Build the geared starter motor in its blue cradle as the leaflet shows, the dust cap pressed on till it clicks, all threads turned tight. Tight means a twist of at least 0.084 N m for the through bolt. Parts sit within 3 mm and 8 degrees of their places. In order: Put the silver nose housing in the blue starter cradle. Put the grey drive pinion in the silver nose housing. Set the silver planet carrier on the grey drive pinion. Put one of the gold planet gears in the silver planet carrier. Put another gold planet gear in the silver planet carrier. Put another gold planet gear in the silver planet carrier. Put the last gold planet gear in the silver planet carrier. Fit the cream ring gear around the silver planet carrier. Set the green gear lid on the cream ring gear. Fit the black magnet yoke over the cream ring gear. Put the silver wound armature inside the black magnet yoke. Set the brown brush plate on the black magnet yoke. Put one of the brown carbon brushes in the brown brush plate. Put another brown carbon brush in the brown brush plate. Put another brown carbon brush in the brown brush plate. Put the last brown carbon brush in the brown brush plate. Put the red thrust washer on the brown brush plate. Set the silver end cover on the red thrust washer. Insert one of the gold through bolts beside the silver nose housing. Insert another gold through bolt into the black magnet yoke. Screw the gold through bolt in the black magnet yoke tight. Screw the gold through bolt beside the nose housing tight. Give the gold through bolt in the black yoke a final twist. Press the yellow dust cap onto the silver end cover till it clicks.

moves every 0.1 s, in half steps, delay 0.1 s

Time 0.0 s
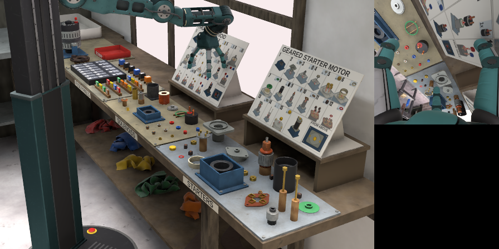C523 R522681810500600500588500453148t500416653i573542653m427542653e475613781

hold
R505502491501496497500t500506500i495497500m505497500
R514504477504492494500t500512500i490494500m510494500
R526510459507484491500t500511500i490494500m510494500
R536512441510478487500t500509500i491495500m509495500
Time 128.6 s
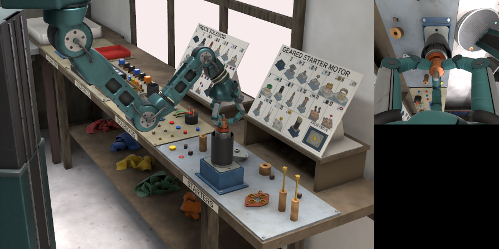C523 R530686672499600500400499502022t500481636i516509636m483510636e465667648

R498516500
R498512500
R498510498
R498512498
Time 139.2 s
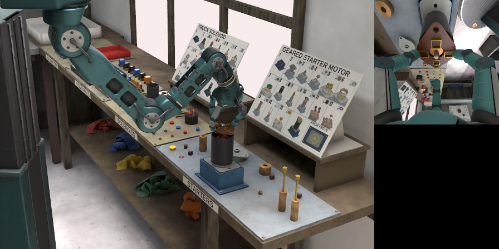C523 R528684676483595527402482500079t500455652i539522653m454527653e470665642

R500520500
R500518500
R500514500
R500508500
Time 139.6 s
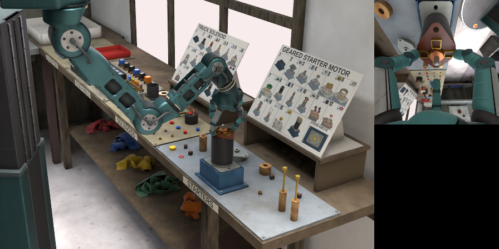C523 R528688676483595527402482500079t500455652i539522653m454527653e468666642

hold
Rt500498501i492496499
Rt500496502i488493498
Rt500490501i501501500
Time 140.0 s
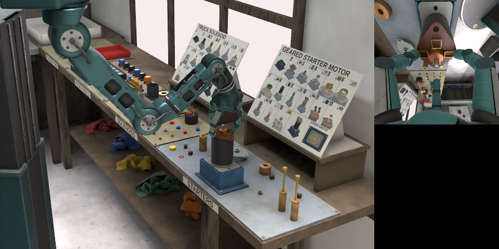C523 R528689676483595527402482500080t500454652i539522653m454527653e468666642

Rt500486499i508505500
R502502500t500486498i512507500
Rt500496498i512507499
Rt500504500i505503499
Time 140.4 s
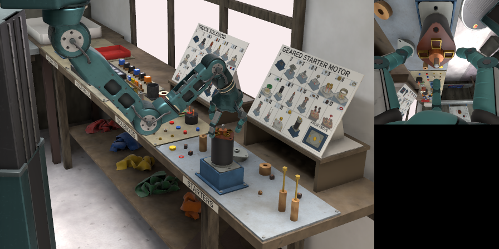C523 R528689676483595527402482500095t500439652i546527654m454527653e468666642

Rt500507501i499500499
Ri497498500
hold
hold
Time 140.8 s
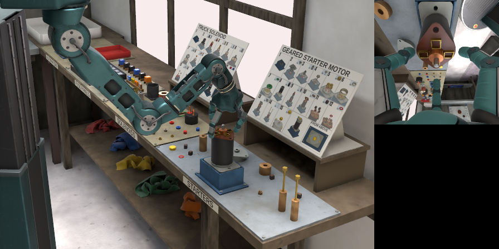C523 R528689675483595527402482500092t500446652i547527653m454527653e468666642

hold
R500482500
R496468506
R483474534496496496500
R468494563494492494500
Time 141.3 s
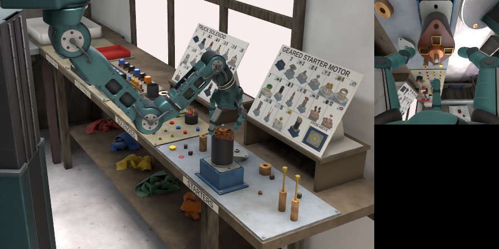C523 R528685676483595527402482500091t500446652i547527653m454527653e469665642

R460516579494490494500
R458534585492488492500
R458544585492486490500
R458548581492486490500
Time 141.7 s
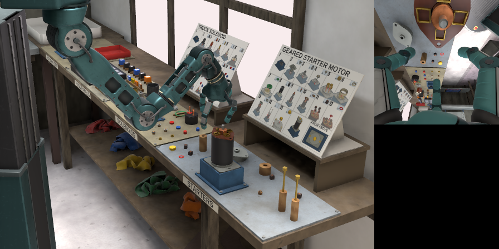C523 R520688692486597521401488493091t500446652i547527653m454527653e463667651

R460548579490486492500
R460548579490484492500
R460552581490484490500
R462554579490486490500
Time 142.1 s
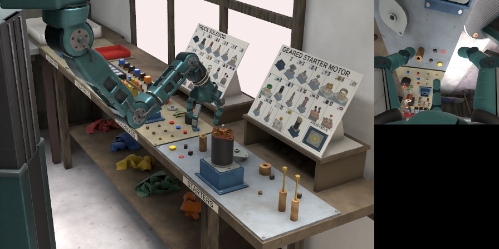C523 R511699709491599512402493482091t500446652i547527653m454527653e455668658

R462556577492486492500
R464558573492486492500
R466564565492488494500
R473566555494490494500
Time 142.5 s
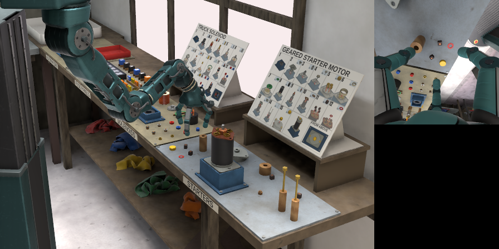C523 R503711726497600504404498472091t500446652i547527653m454527653e450666667

R483556536496492496500
R492540518
R496522506
hold
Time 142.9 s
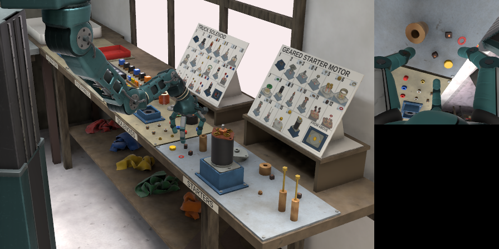C523 R499724735499600500406499466091t500446652i547527653m454527653e448663672

R500500498
hold
Rt500512500i492495500m509495500
Rt500513502i489494501m508495502
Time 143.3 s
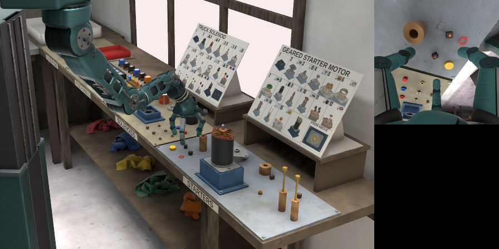C523 R498724735499600500406500466091t500446652i547527653m454527653e448663672

Rt500512501i490494500m508495501
Rt500512501i490494500m508495501
Rt500514500i490494500m509495500
Rt500514499i491495499m509495500
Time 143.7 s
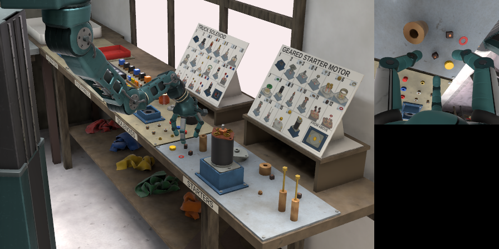C523 R499724735499600500406500466065t500461654i536521653m463521654e448663672

Rt500512498i491495499m509495499
Rm509495499
Rt500504500m509495499
Rm507496499
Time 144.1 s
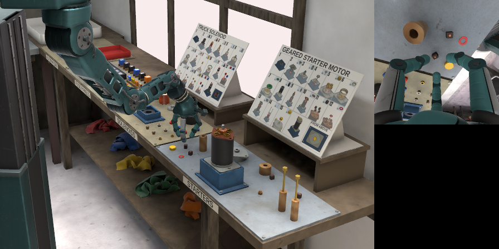C523 R499724735499600500406500466038t500477652i525514652m474515653e448663672

hold
hold
R502506498
R502512498500498498500
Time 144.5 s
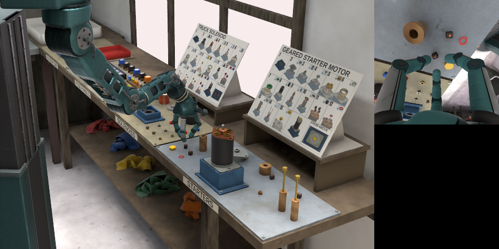C523 R499724735499600500406500466031t500478653i524514652m481511652e448663672

R502518498
R500524498
R500526498
R502526500
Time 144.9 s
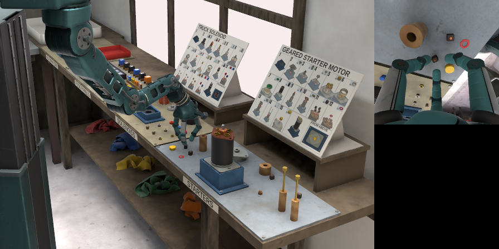C523 R499728734500600500406500466031t500478653i524514652m481511652e448663672

R502520500
R500514500
R500512500
R500510500
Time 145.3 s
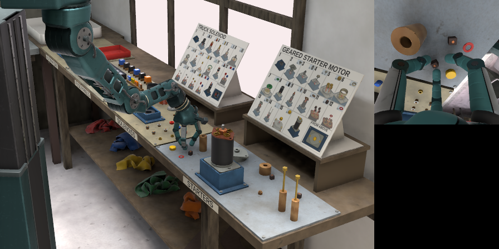C523 R499733734500600500406500466031t500478653i524514652m481511652e449662673

hold
R500502500
hold
hold
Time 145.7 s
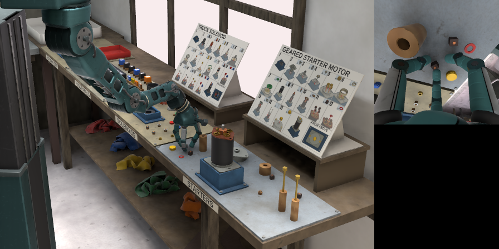C523 R499734734500600500406500466031t500478653i524514652m481511652e449662673

Rt500507500m504498500
hold
Rt500507499m504498500
Rt500504499m504498500
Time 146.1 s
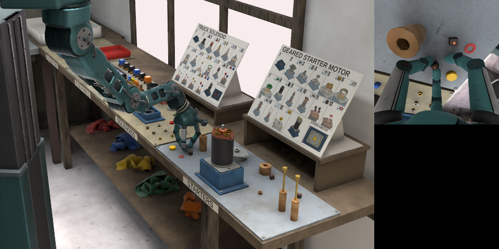C523 R499734734500600500406500466024t500484653i524514652m484509653e449662673

Rt500503500m504498500
Rm504498500
Rt500504500m504498500
Rt500505499m504498500
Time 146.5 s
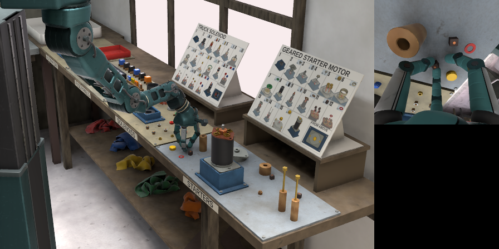C523 R499734734500600500406500466021t500487653i524514652m486508653e449662673

Rt500506498m505497500
Rt500505497m506496498
Rt500505496m509495496
hold
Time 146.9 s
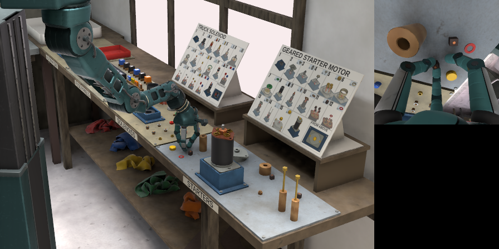C523 R499734734500600500406500466020t500489653i524514652m486508655e449662673

R500498500
R500482498500502500500
R502462496500504500500
R506438488500510500500
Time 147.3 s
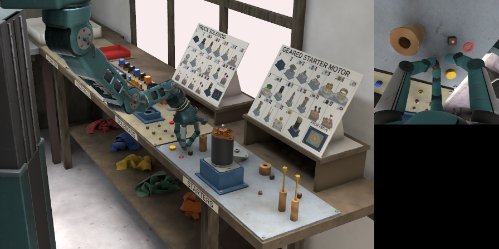C523 R499732734500600500406500467020t500489652i524514652m486508655e448663673

R509420476502516502500
R515418456502520502500
R524424441502522502500
R528434427502524502500
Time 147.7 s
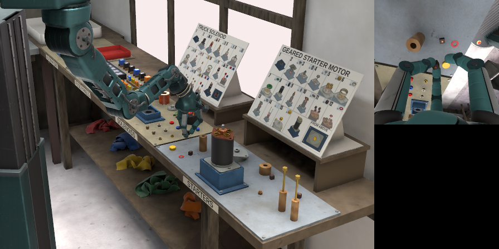C523 R502715727500600502402500479020t500489652i524514652m486508655e448666669

R530444421500526504500
R532450417500528504500
R534450417502528504500
R534450415502528504500
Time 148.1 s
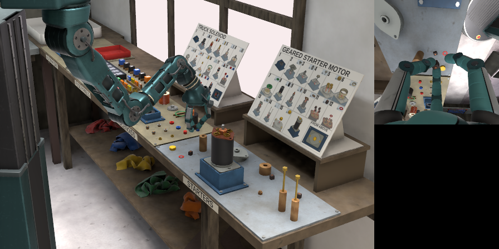C523 R508703710498600504400498499020t500489652i524514652m486508655e451668662

R532450415500528504500
R532450417500528504500
R534450417500528502500
R534450417500526502500
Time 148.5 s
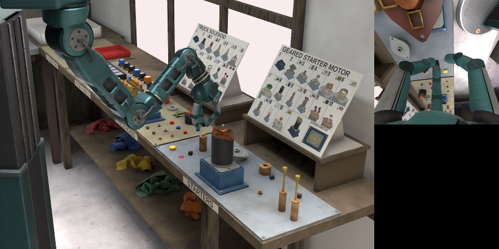C523 R516691691497600507402495520020t500489652i524514652m486508655e456669656

R532454415500522504500
R532464417500520504500
R530480421500518502500
R519504446500512502500
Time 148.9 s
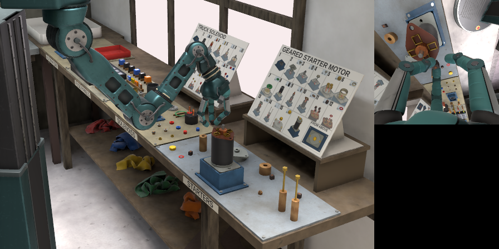C523 R523683673496600508407493537020t500489652i524514652m486508655e464666651

R509524476500506502500
R502522494
hold
hold
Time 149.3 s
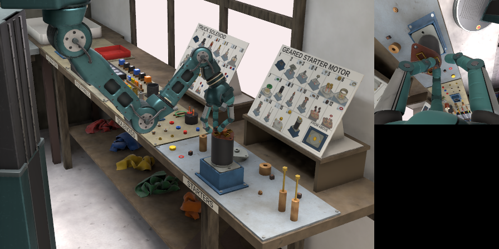C523 R525686667495600508409492540020t500489652i524514652m486508655e464667647

hold
R502500500502504500500
R500502500504506500500
R500506500506506502500
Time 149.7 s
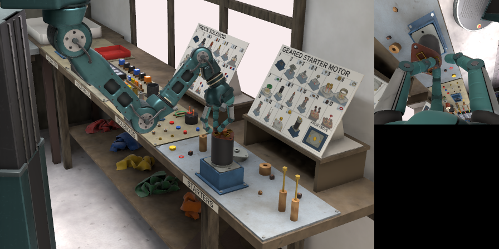C523 R525686668495599509410492542020t500489652i524514652m486508655e464667647

R500508502
R500510502502502500500
R498512502
hold
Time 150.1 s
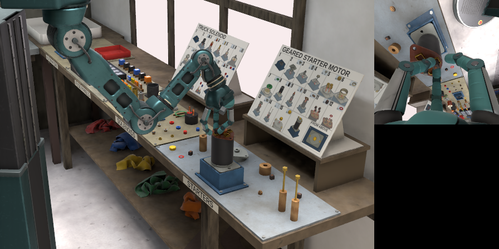C523 R525688668495599512411490544020t500489652i524514652m486508655e464668646

R500502500
hold
hold
Rt500495499m497502500
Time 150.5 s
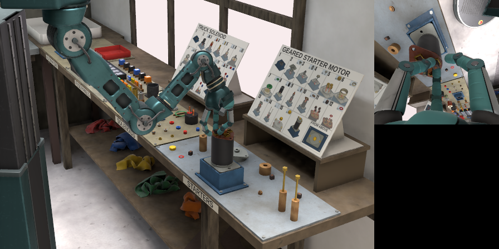C523 R524689668495599512411490544020t500489652i524514652m486508655e463668646

Rm496503500
Rt500495499m495503500
Rt500493500m497502500
Rt500495501m499500499
